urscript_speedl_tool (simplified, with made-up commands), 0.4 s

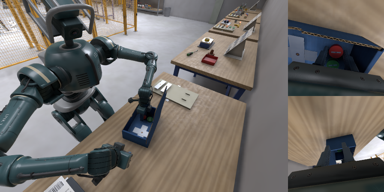R -59 564 258, 23 83 51, -92 2 38, 34. L 27 678 552, 1 100 1, 38 -1 92, 43. Base. Camera 697, 3 67 74, 100 -5 0

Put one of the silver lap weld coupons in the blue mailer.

right: speedl(in_tool([0.000, 0.000, 0.000, 0.00, 0.00, 0.00]), a=5)
right: rq_move(177)
left: speedl(in_tool([0.000, 0.000, -0.034, 0.00, 0.00, 0.00]), a=5)
left: rq_move(134)
set_base([0.000, 0.000, 0.000])
